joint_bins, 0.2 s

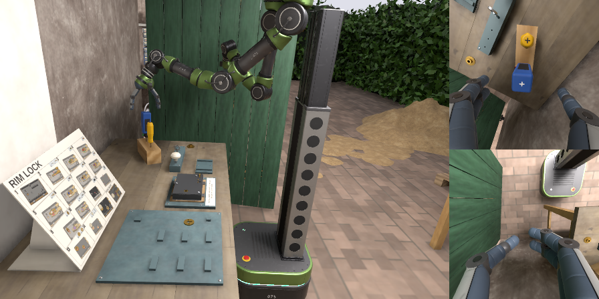R joints 37 0 138 -30 -107 -149, 325 -470 303, -1 0 -100, -8 100 0, 16, tips 0 -17 146, 12 16 147, -12 16 146. L joints -18 39 69 -28 -78 -134, 720 58 250, 2 -2 -100, 88 47 0, 113, tips 0 65 147, 12 -65 148, -12 -65 148. Torso joints 789. Base. Camera 339 1507 616, -2 -93 -37, -100 -1 6

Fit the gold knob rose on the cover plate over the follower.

128 128 128 128 128 128 31 128 128 128 128 128 128 128 128 128 128 128 128 128 128 128 255 128 130 128 128 128 128 128 127 127 128 128 128 128
